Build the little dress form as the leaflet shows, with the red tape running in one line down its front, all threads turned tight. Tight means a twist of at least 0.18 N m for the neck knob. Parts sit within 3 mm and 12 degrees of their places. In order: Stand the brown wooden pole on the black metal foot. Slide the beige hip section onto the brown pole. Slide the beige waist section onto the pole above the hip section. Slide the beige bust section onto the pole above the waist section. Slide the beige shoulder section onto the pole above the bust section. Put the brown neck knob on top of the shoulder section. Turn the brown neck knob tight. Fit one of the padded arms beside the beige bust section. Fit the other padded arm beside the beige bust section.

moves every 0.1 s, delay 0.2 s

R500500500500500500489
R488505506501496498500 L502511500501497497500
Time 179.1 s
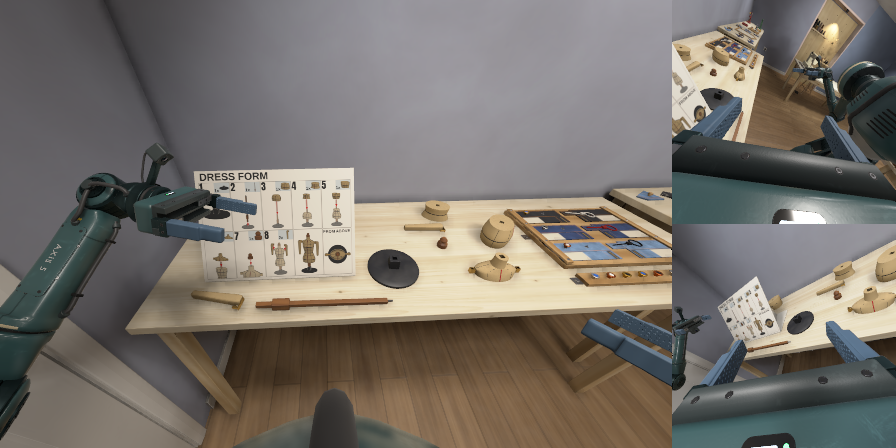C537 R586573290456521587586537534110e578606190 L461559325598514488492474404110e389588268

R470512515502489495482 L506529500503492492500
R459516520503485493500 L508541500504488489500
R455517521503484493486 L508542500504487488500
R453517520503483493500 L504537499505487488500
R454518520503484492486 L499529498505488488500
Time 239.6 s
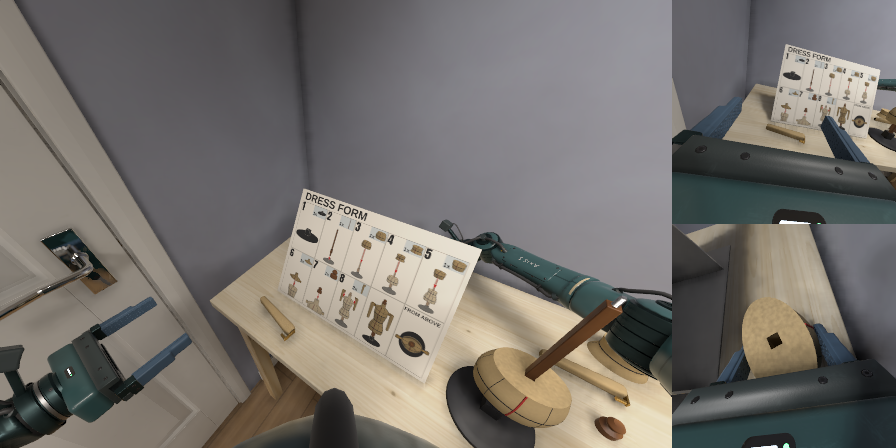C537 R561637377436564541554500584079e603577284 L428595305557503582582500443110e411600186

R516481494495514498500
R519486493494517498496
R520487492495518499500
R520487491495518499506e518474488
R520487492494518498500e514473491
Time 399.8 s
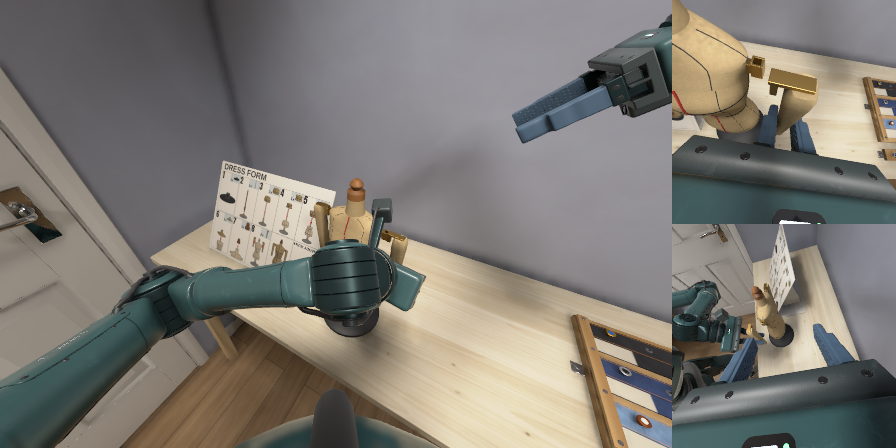C537 R561523330433564537549500587077e627521250 L526582318546564561580500440018e435579300

hold
L501500506
L501500511
L501499514
L501499514
L502500513
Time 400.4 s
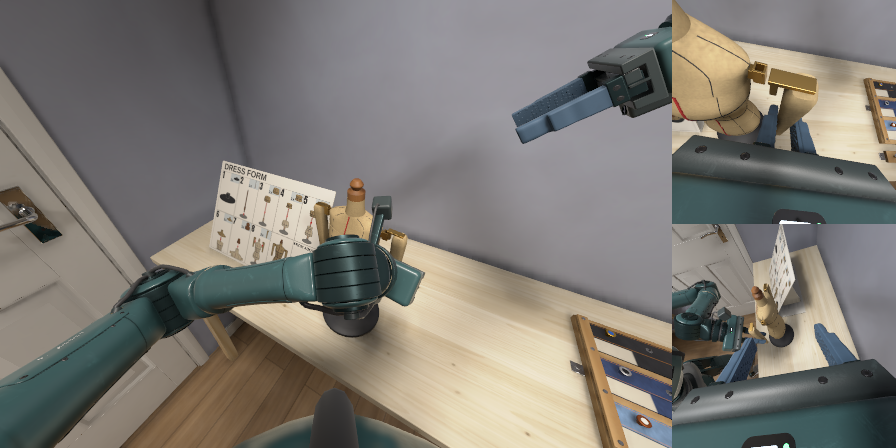C537 R561523330433564537549500587080e627521250 L527582320546565561580500440018e434579300

L502500512501500499500
L501499507
hold
hold
hold
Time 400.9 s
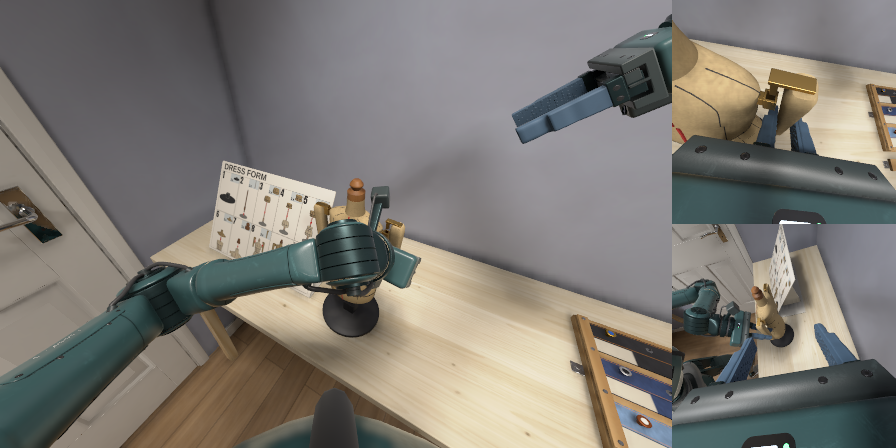C537 R561523330433564537549500587080e627521250 L528582327547564562580500440018e434578300

L500502500
L500504500
L500506500499501501500
L500506500
L500505500500500500500
L500505500
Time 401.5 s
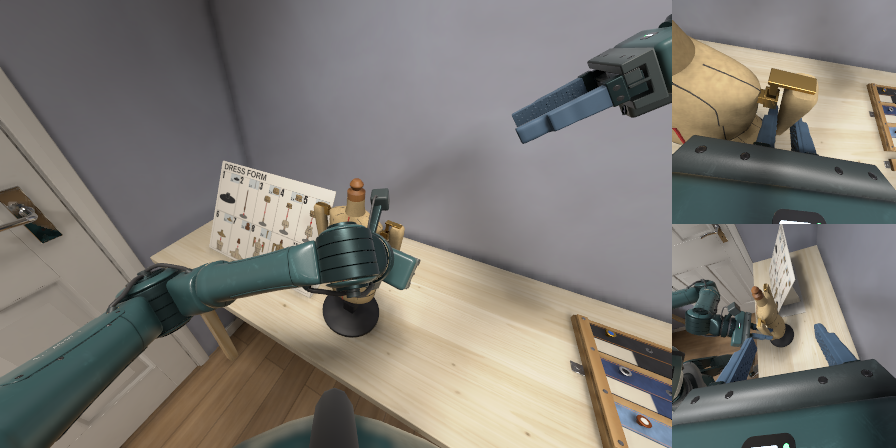C537 R561523330433564537549500587080e627521250 L527583327547564561580500439018e433579300

L500505500
L500505500
L500505500
L500505500
L500505500
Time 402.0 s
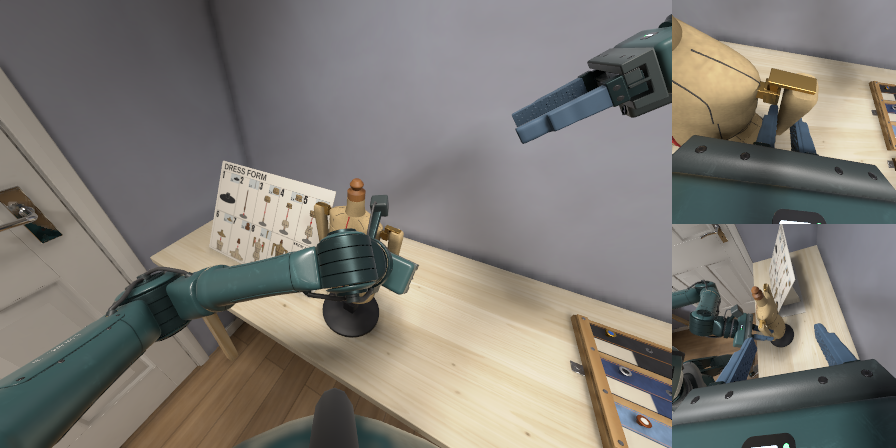C537 R561523330433564537549500587080e627521250 L528586327547564561580500439018e433580299

L500505500
hold
hold
L500500500
hold
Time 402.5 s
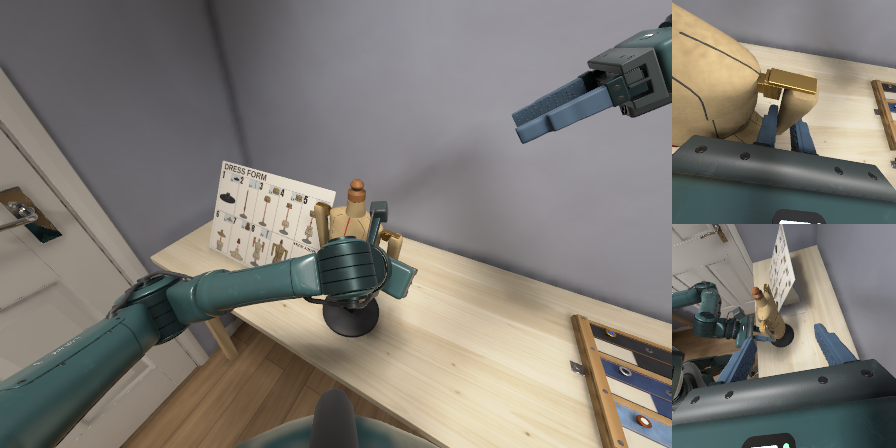C537 R561523330433564537549500587080e627521250 L528588327547564561580500439018e432581299

hold
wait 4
L500500500500500500513
hold
hold
hold
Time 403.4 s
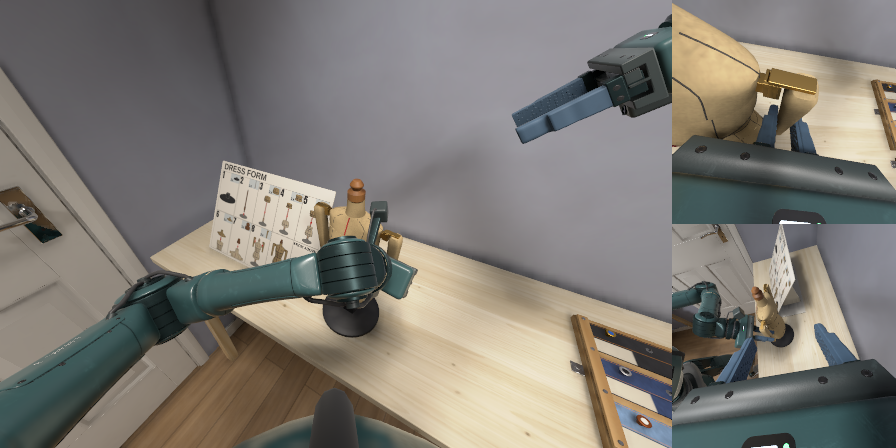C537 R561523330433564537549500587080e627521250 L528588327546564561580500439022e432581299

L496495496
L488484485
L482475475499500498500
L479475468495500494500
L477479467492499492507
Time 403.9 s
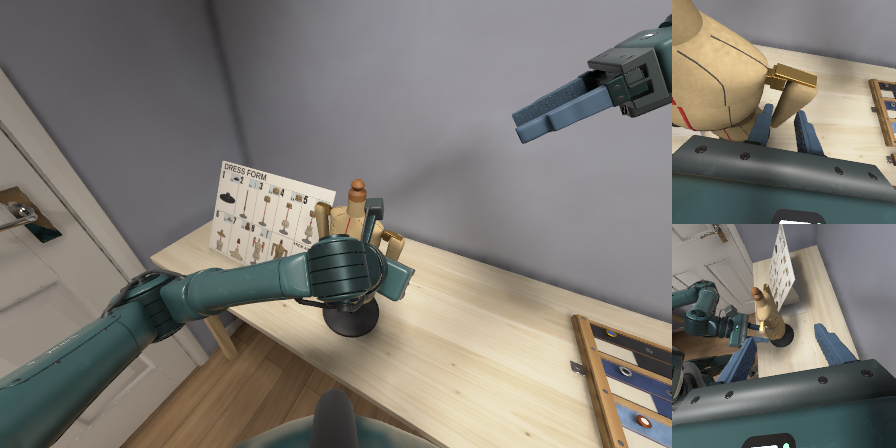C537 R561523330433564537549500587080e627521250 L524584322547564561580500439031e431580299

L473483471490499490500
L468488482492499492512
L459493497497499498500
L452497509502499503512
L449498517504499505500
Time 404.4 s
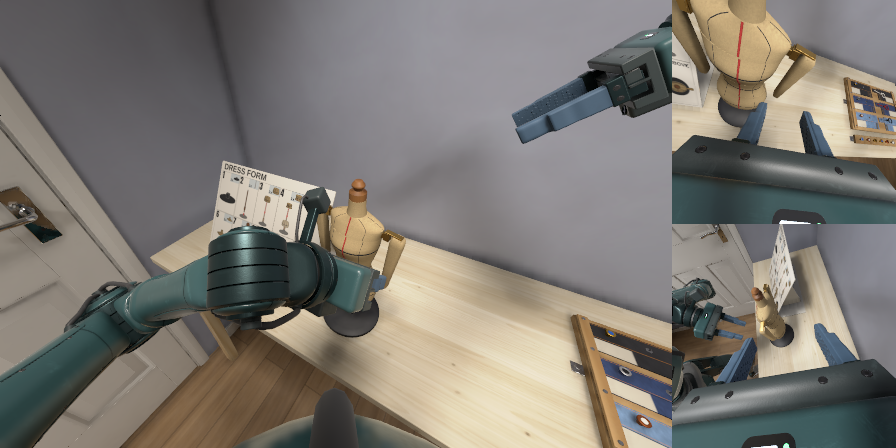C537 R561523330433564537549500587080e627521250 L509574309555564553579481441048e421582296

L449499520504499506513
L448500520504498506500
L448499519505498505513
L447499519505499505500
L456499516504499505500
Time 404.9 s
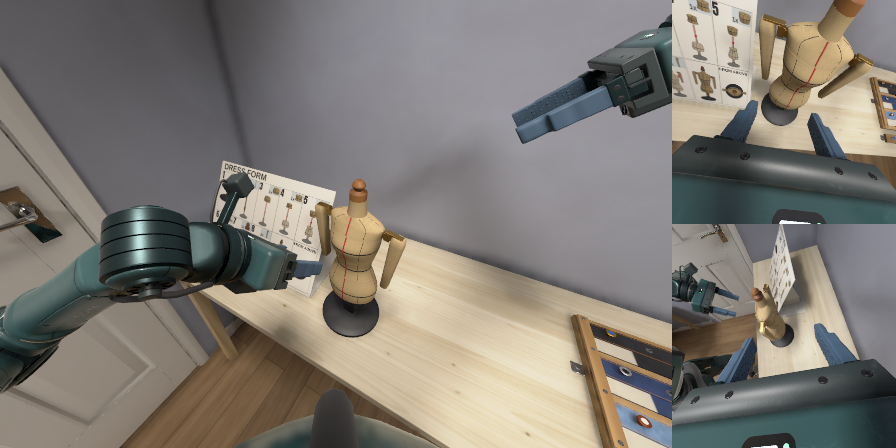C537 R561523330433564537549500587080e627521250 L481573318548565559582493443074e394578283

L477500509
L494500503
hold
hold
hold
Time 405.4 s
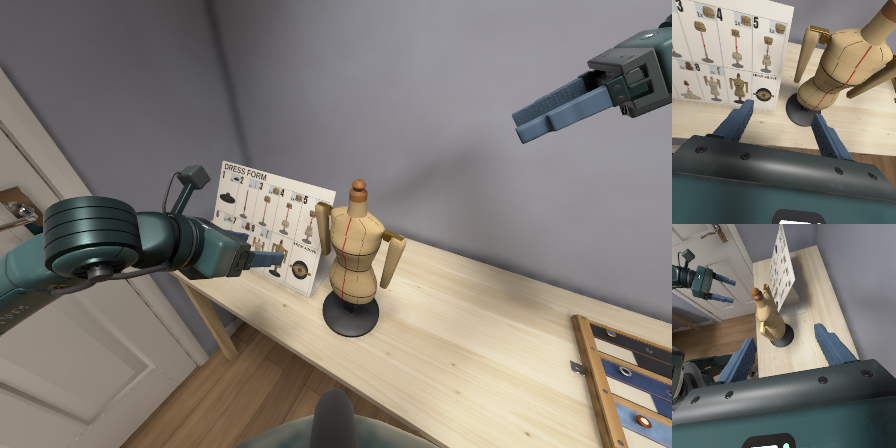C537 R561523330433564537549500587080e627521250 L467573324544564563582500443080e379572268

hold
hold
hold
hold
hold
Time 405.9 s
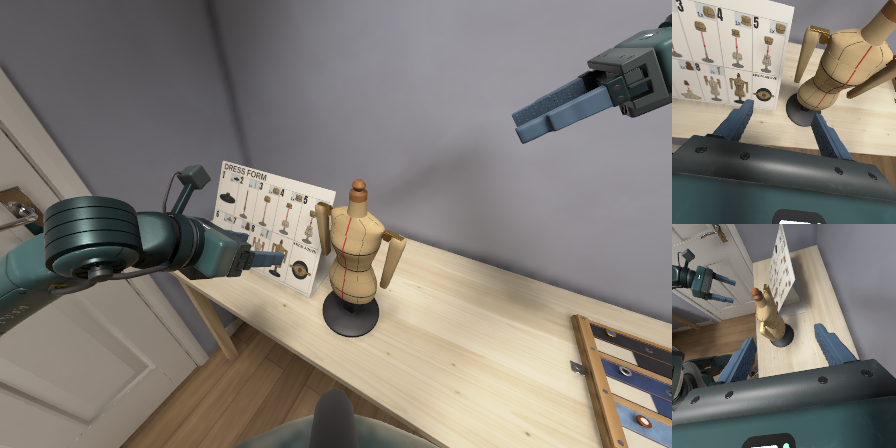C537 R561523330433564537549500587080e627521250 L467573324543564563582500443080e379572268

hold
hold
hold
hold
hold
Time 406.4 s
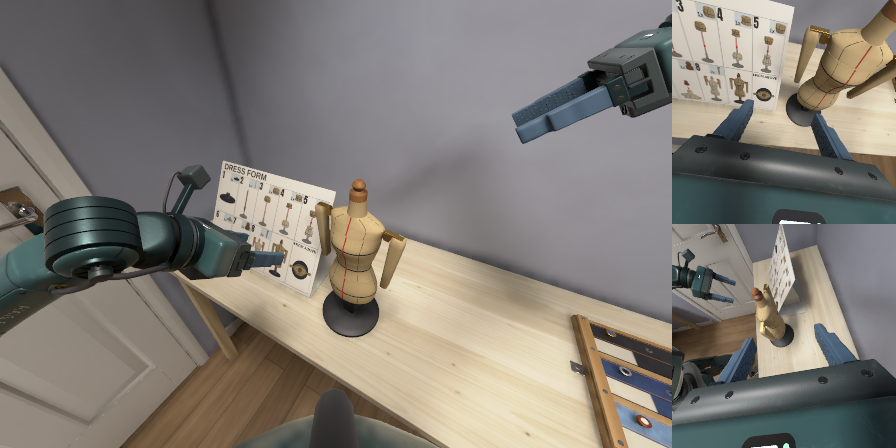C537 R561523330433564537549500587080e627521250 L467573324543564563582500443080e379572269

done
